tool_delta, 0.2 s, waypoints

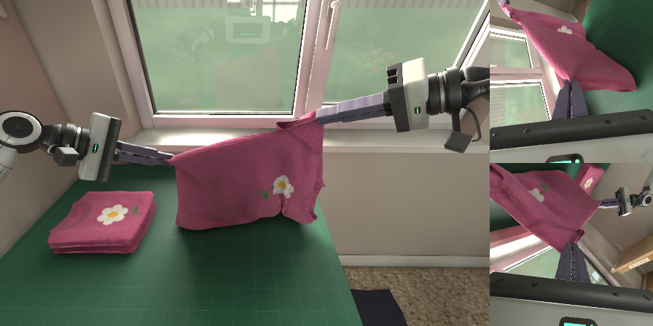R 162 189 435, -79 41 46, -59 -74 -34, 3. L -184 308 451, 75 50 42, -27 83 -49, 4. Base. Head 0 35. Camera 1322, 0 57 82, 100 0 0

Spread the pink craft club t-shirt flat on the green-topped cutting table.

R520498498500500500497 L513516494500500500496 B500500500 E500499
